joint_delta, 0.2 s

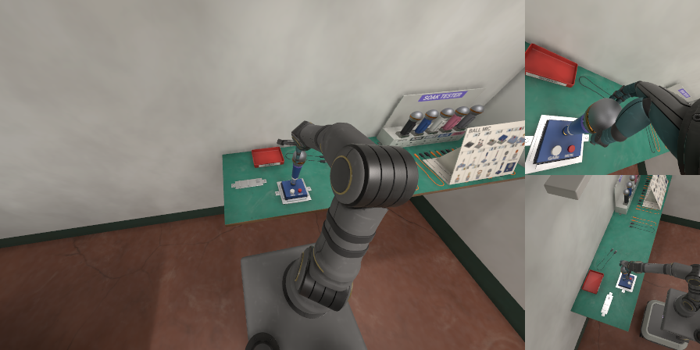R joints 33 13 25 111 -44 29 58, 513 -112 1029, -1 0 -100, 83 -56 0, 66, tips 13 0 104, 20 78 105, 6 78 105. Torso joints 590. Base. Camera 14 145 1557, 62 -12 -78, -18 -98 0

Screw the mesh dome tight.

R660510618507690417132501t500500500i500500500m500500500 B500500500
